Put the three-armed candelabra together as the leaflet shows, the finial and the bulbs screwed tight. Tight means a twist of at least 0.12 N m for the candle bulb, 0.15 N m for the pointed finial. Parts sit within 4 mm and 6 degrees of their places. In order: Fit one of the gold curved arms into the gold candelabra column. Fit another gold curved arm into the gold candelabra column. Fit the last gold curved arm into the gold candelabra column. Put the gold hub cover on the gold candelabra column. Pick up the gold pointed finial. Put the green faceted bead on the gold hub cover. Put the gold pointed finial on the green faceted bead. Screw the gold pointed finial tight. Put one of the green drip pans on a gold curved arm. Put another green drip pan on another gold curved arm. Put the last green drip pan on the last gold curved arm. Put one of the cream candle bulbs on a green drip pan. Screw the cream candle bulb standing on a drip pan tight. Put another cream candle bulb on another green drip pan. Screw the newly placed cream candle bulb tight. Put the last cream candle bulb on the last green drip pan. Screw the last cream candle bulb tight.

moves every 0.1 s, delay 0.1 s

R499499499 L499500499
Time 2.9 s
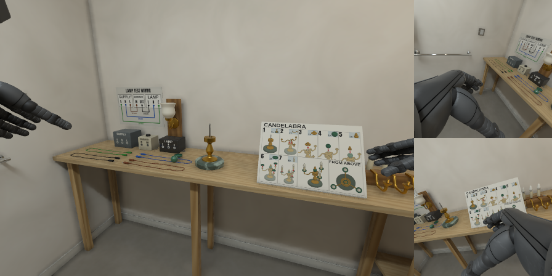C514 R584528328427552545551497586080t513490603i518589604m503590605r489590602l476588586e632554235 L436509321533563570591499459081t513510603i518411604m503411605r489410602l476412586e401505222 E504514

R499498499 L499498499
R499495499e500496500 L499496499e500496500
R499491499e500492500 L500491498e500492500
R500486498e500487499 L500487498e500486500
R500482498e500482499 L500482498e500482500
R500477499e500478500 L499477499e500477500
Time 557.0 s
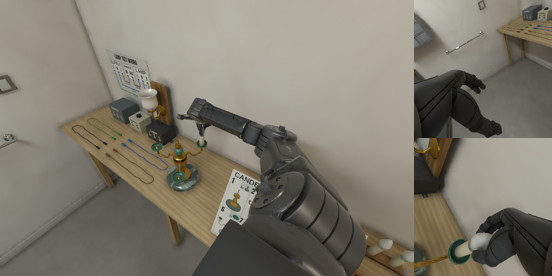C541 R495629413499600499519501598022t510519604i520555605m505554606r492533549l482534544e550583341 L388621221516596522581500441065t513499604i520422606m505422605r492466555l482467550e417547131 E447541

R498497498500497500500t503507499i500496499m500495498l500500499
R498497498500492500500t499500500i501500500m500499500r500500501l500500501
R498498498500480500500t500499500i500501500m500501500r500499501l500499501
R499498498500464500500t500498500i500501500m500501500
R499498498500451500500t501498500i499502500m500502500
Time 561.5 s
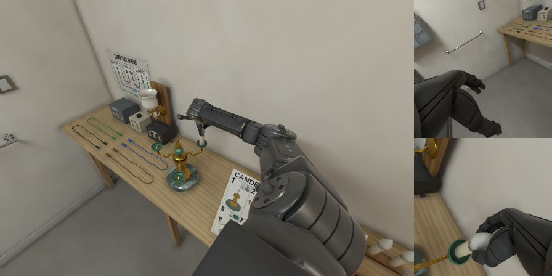C541 R495629413499600499521501598022t510519604i521554606m505554605r492535548l482534544e550582341 L388621221516596522581500441065t513499604i520422606m505422605r492466555l482467550e417546131 E447541

R498498498499464500500i499501500m500501500
R498498498499446500500t500498500i500502500m500502500
R500498498499434500500t500498500i500502500m500502499
R502497498500430501500t500497500i500503500m500502499
R503497500500430501500t501494500i500509499m500508499r500500503l501500501
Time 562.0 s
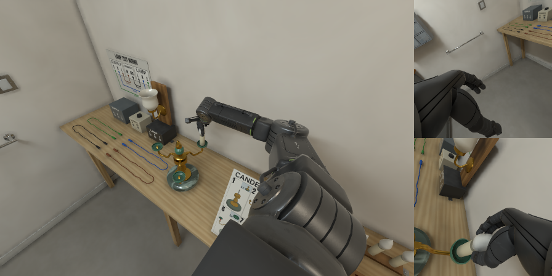C541 R495630413501600497480503598027t510517604i520556606m505557606r492534548l482533544e558577341 L388621221516596522581500441065t513499604i520422606m505422605r492466555l482467550e417546131 E447541

R502496502501430502500t502496500m500509499l501500504
R500497502501433503500t502499500m501507499r500499503
R498498501500439503500i500502500m500501500r500500504
R497498499500456503500
R497498497500474502500l500500501
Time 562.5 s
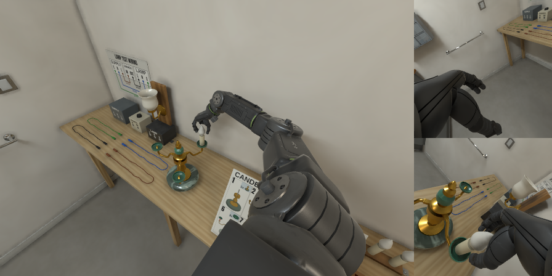C541 R496629413503600498406503533040t512513604i520565605m505566605r492533552l482533547e550578343 L388621221516596522581500441065t513499604i520422606m505422605r492466555l482467550e417547132 E447541

Ri500499500m500499500l500500501
Rr499500501l500500501
Rl500500502
hold
Rt500504500i500495500m500496500
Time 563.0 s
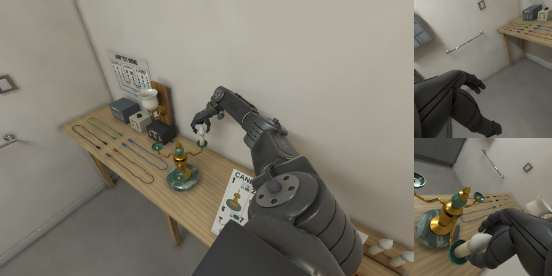C541 R495629413501600499401501510038t512514604i520565605m505565605r491533555l482533549e543578345 L388621221516596522581500441065t513499604i520422606m505422605r492466555l482467550e417546132 E447541

Rm500495500
Rt500504500i500495500m500495500
R501499499501501500500t500499500i500495500m500495500
Ri500495500m500495500
Ri500495500m500495500
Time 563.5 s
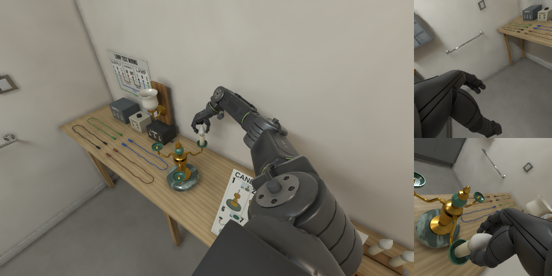C541 R495629413501600499401502511031t512516604i520559605m505560605r491533555l482533550e544578345 L388621221516596522581500441065t513499604i520422606m505422605r492466555l482467550e417546132 E447541

R501499499500506500500i500494500m500495500
R501499499500517500500i500499500m500495500
R502499499500532499500m500495500
R503499498500548500500t501505500i499496499m500498499
R502499497501560501500t501511499i499493498m500496498r500501498l500500499
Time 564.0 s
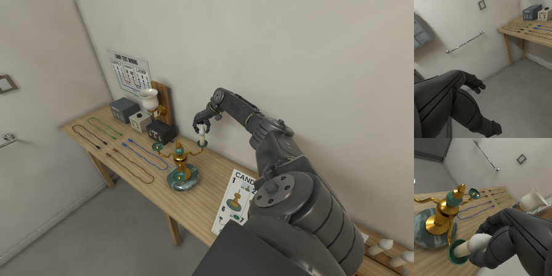C541 R496629413502600499404503526027t512514604i520555606m505553606r491533555l482533550e549578343 L388621221516596522581500441065t513499604i520422606m505422605r492466555l482467550e418546131 E447541

R501499496501566502500t501516497i498490497m500494496r500500497l500500498
R499499496502568502500i498490497m500493496l501500498
R498498497502570502500i498490497m500492496r500500498l501500498
R498497498503569501500t504511498r500500498l501501498e481514502
R498497498503563501500i499490497r500500498
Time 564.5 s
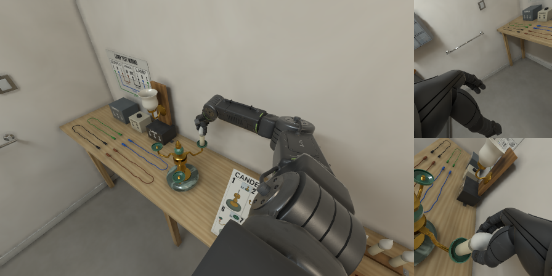C541 R496630412501600497459504591022t510519604i520555606m505554605r491533553l482533548e559576341 L388621221516596522581500441065t513499604i520422606m505422605r492466555l482467550e417546131 E447541

R498497498503551500500t505511498r500500498l500500498
R498497498502533500500
Rm499492497r500500498l500500498
hold
hold
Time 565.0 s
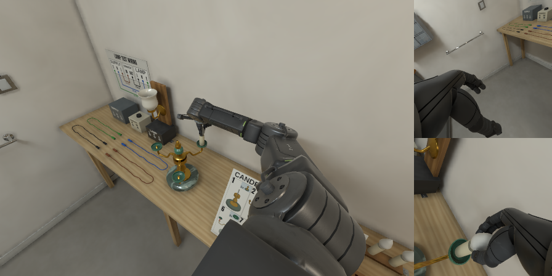C541 R496629413499600499520502598022t510519604i521554605m505554605r492533550l482534545e550581342 L388620221516596522581500441065t513499604i520422606m505422605r492466555l482467550e417546131 E447541

Rt506512497r500501499l500501499
Rt505510498i498492498m500493498
R498497497500495500500t502504499i499497499m500497499
R498497497500487500500t499500500i500501500m500501500r500499501l500499501
R499497498500469500500t499499500
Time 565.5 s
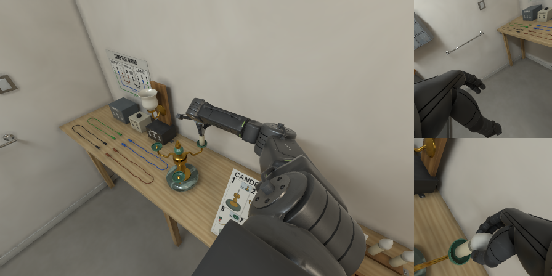C541 R495629413499600499523501597022t511519604i520554606m505554605r492534548l482535544e550581342 L388620221516596522581500441065t513499604i520422606m505422605r492466555l482467550e417546131 E447541

R499498498500450500500t500498500i500501500m500501500
R501498498499436500500t500497500i500502500m500501499
R501498498500430500500t500495500i500505500m500504499
R502497500500429501500t501495500i500509500m501508499r500500502l501499502
R502497502501430502500t502498500m501509499r500501504
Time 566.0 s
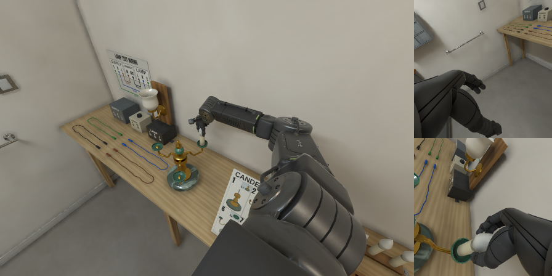C541 R495630412502600497458504591030t510515604i520557606m504559605r492533549l481534545e559575341 L388620221516596522581500441065t513499604i520422606m505422605r492466555l482467550e417546132 E447541

R501497503501433502500t502501501m501505500l501499502
R499497501500438503500m500501500r500501503
R498498499500452503500r500500502l500500501
R498498497500471502500r500500502l500500501
Rl500500501
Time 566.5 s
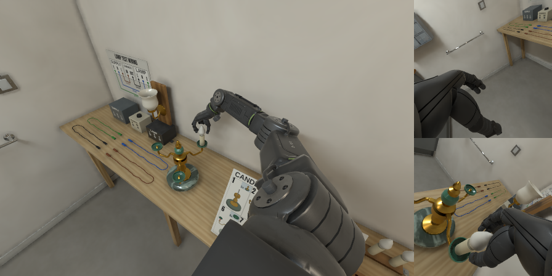C541 R496629413502600498403503525038t512514605i520565606m505566605r492534554l482532547e549578344 L388620221516596522581500441065t513499604i520422606m505422605r492466555l482467550e417546131 E447541

R500498497501495500500r500500501l500500502
hold
hold
hold
R500500500500501500500t500505500i499496500m500497501
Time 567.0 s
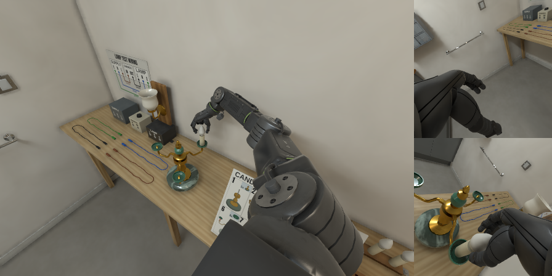C541 R495629413502600499401502513038t512514605i520565606m505565605r492534555l482532549e545578345 L388620221516596522581500441065t513499604i520422606m505422605r492466555l482467550e417546132 E447541

Rt500506500i499494500m500496501
Rt500506499i500494499m500495500
Rt500500499i500494500m500494500
R500499499500501500500i500494500m500494500
R500499499500503500500m500495500
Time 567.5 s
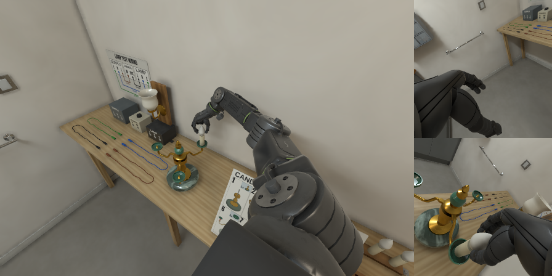C541 R495629413502600499401502514029t513517605i520558605m505560605r492534555l482532550e545578344 L388620221516596522581500441065t513499604i520422606m505422605r492466555l482467550e417546132 E447541

R500499499500513500500i500496500m500494500
R501499499500526500500i500500499m500494499
R502499498500542500500t500501500m500494499
R502498498501555500500t501502500i500497499m500499499
R501498497501563501500t501508499i499494499m500497498r500500499
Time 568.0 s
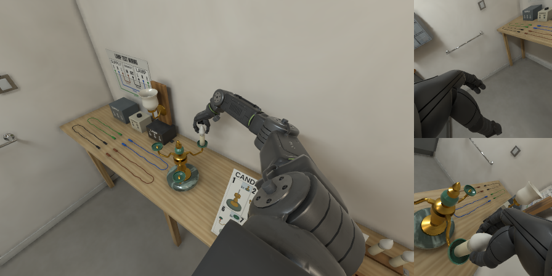C541 R496629413502600498407503537026t512515604i520556605m505553606r492534555l482532550e552577343 L388621221516596522581500441065t513499604i520422606m505422605r492466555l482467550e418546131 E447541

R499498496502566502500t501513498i499491498m500494497r500500497l501501498
R499499497502567502500t501515497i498490498m500492497
R499498498503567502500m500491496e485511502
R499497498503563501500t504512498r500500498l500500498
R499497498503555500500r500500498
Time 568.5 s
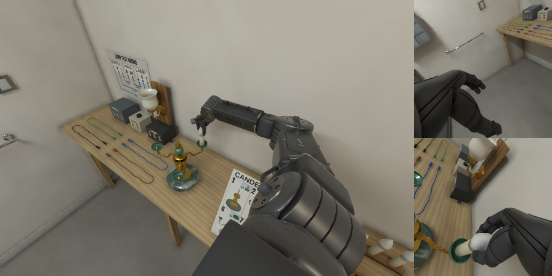C541 R496630413500600497471503596022t510519604i520554606m505554605r492534553l483533548e558575341 L388620221516596522581500441065t513499604i520422606m505422605r492466555l482467550e417546131 E447541

R499497498502538500500t505513497r500500498l500500498
hold
Rm499491497r500500498l500500498
hold
hold
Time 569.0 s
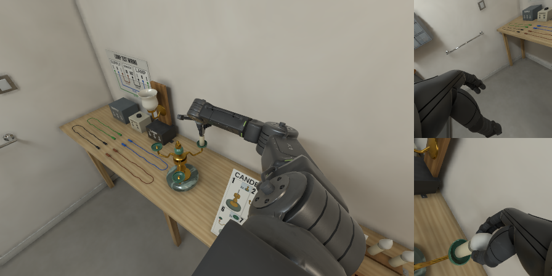C541 R496630413499600499520501598022t511519604i520554606m506554605r492534550l482533545e551580342 L388621221516596522581500441065t513499604i520422606m505422605r492466555l482467550e417546131 E447541

Rt505513497i499491497r500501498l500501499
R498498498500496500500t502507499i500495499m500496498r500500499
R498498498500490500500t499500500i499500500m501500500r500500501l500500501
R498498498499475500500t500499500i500501500m500501500l500499501
R498498498499455499500t500498500i500502500m500501500r500500501
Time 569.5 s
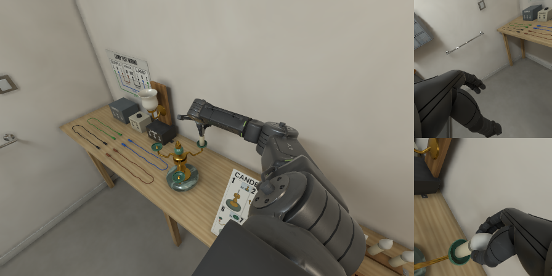C541 R496630413499600499520501598023t511518604i520554606m505554606r492534548l482534544e551580342 L388621221516596522581500441065t513499604i520422606m505422605r492466555l482467550e417546131 E447541

R499499498499440499500t501498500i500502500m500501500
R501498499500433500500t500497500i500503500m500502499
R502497500500432501500t501494500i500509499m500510498r500500502l500500501
R503496501500431501500t501496500m500510498r500500503l500500503
R501496502501432502500t501499500m500507499
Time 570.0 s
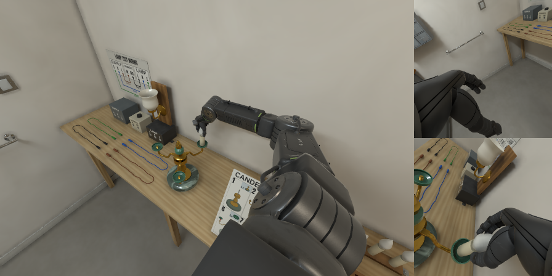C541 R495630412502600497446504584032t511514604i520559606m505559605r492534550l482533545e559574341 L388621221516596522581500441065t513499604i520422606m505422605r492466555l482467550e417546132 E447541

R500497502500436503500t501502500i500502500m500501500
R498498500500446503500r500500502l500500501
R497498498500463503500l500500501
Rr500500503l501500502
hold
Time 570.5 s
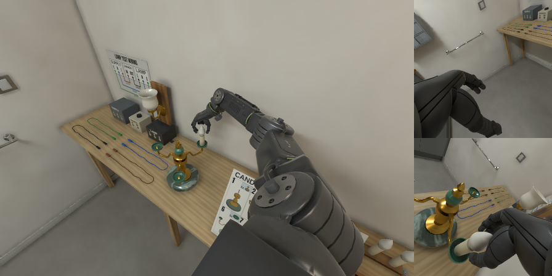C541 R495630413502600498402502518038t512514604i520565605m505565605r492534553l482533548e546578344 L388621221516596522581500441065t513499604i520422606m505422605r492466555l482467550e417547131 E447541

hold
R501499498l500500501
Ri500499500
Rt500504500i500495500m501496500
R501500498
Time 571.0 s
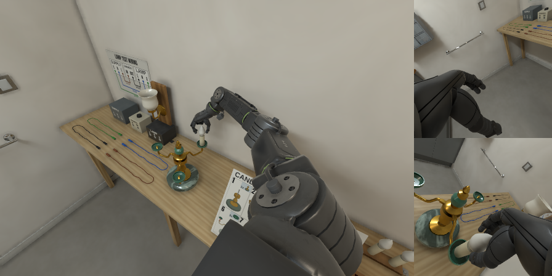C541 R495629413501600499401501512038t512514604i520565605m505565605r492534556l482533550e544577345 L388621221516596522581500441065t513499604i520422606m505422605r492466555l482467550e417546132 E447541

Rt500504500i500495500m500496500
R501499498501501500500t500499500i500495500m500496500
Ri500495500m500496500
Ri500495500m500496501
R501499499500510500500i500495500m500496500
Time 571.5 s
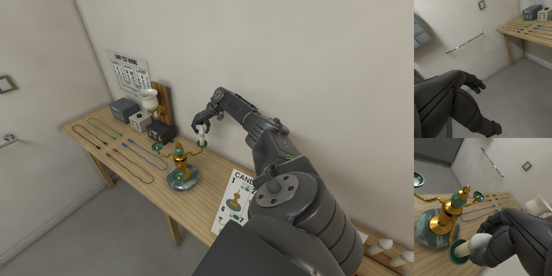C541 R495629413501600499401501512030t512515604i520557605m505559605r492534556l482533550e545578345 L388621221516596522581500441065t513499604i520422606m505422605r492466555l482467550e417546132 E447541

R502499499500522500500i500497500m500496500
R502499499500539499500i500500499m500495500
R502499498500552500500m500495500e541485492
R501499497501560501500t501504500i499496499m500499499
R499499497502564502500t501510499i499493499m500497498r500500498l500500499
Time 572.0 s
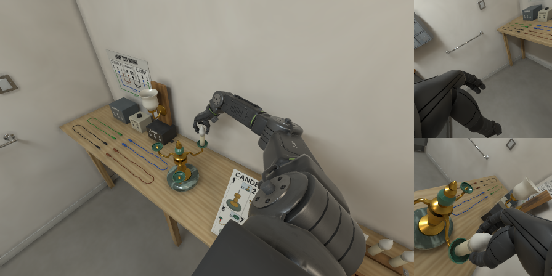C541 R496630413503600499408503539027t512515604i520555605m506555606r492534556l482533550e555576342 L388621221516596522581500441065t513499604i520422606m505422605r492466555l482467550e418546131 E447541

R499499497502566502500t501515497i499490498m499494497l500500498
R499498498502569502500t501514497i499490498m499492497r500500497l501500498
R499498499503567501500t502513497i498490497m499490496l501500498
R500497499503562501500r500500498l501500498
R500497499503548500500r500500498l500500498
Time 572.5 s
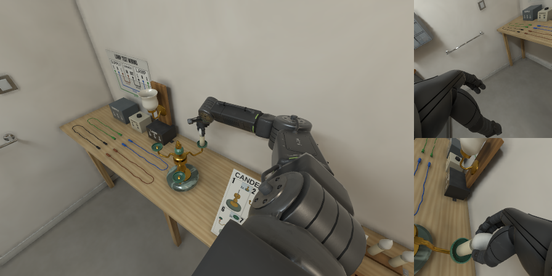C541 R495630412500600497482503598021t511520604i521553605m505555605r492534553l483533548e557575342 L388621221516596522581500441065t513499604i520422606m505422605r492466555l482467550e417547131 E447541

R500497498502530500500t503513497m500491497r500500498l500500498
Rr499500498l500500498
R500497498
Rt504513497r500500498l500500498
hold
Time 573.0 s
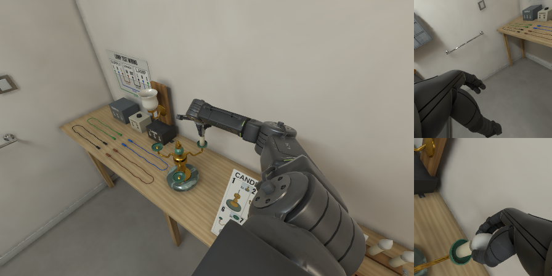C541 R495630412499600499524501597021t511520604i520553605m505555605r492533550l482533545e550580342 L388621221516596522581500441065t513499604i520422606m505422605r492466555l482467550e417546131 E447541

R499497498500499500500t503510498i499493498m500493497
R499497498500493500500t501503499i500498499m500498499r500500501l500500501
R499497498500484500500t499500500i500501500m500501500
R500498498500465500500t499499500i500501500m500501500
R500498498500447500500t500498500i500502500m500502500
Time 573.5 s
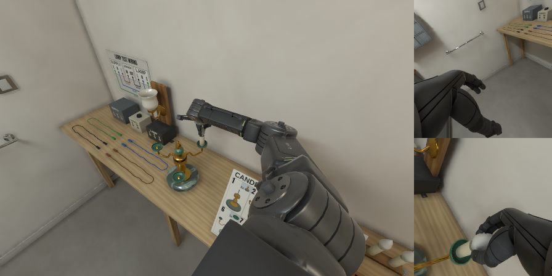C541 R495630413499600499518501598024t512518604i520554605m505556606r492533549l482533545e551580342 L388621221516596522581500441065t513499604i520422606m505422605r492466555l482467550e417547131 E447541

R501498498500435500500t500498500i500502500m500502500
R502498499500431500500t500494500i500507500m500507499r500500501l500500501
R503497501500431501500t501495500i500509500m500509499r500500503l500500502
R502497502500433501500t501498500m500506499l500500503
R501497502501436502500r500500503
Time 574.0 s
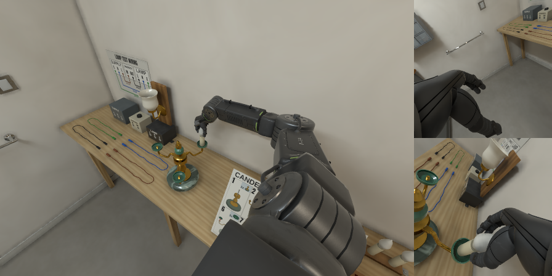C541 R495630412502600497448504585033t511515604i520559606m505561605r492533550l482533546e559574342 L388621221516596522581500441065t513499604i520422606m505422605r492466555l482467550e417547132 E447541

R499498501501441503500m501499500r500501503l500500502
R498498499501455503500r500500502
R498498497500473502500l500500502
hold
Rr500500501
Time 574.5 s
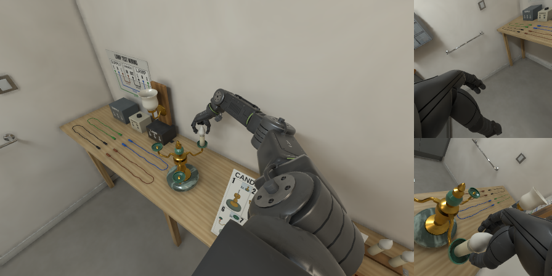C541 R495630413502600499403502523038t512514604i520565605m506565605r492534555l482533549e547577344 L388621221516596522581500441065t513499604i520422606m505422605r492466555l482467550e417547131 E447541

hold
hold
Rt501503501i500496500m500497501
Rt501504501i500494500m500495501
Rt500505500m500495500
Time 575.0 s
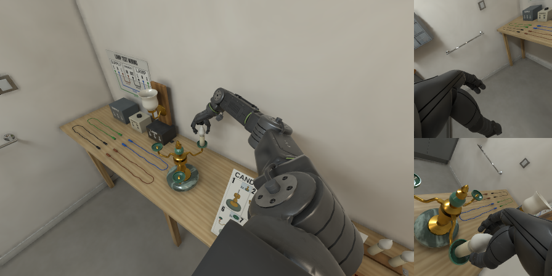C541 R495630413502600499401502516037t512514604i520564605m506564605r492533556l482533550e546577344 L388621221516596522581500441065t513499604i520422606m505422605r492466555l482467550e417547132 E447541

R501499499501501500500t500505500i500494500m500494500
Rt500500499i500494500m500494500
R501499499500503500500t500499500i500494500m500494500
R501500499500513500500i499499500m500494500
R501500499500526500500t500502500i499498499m500498499
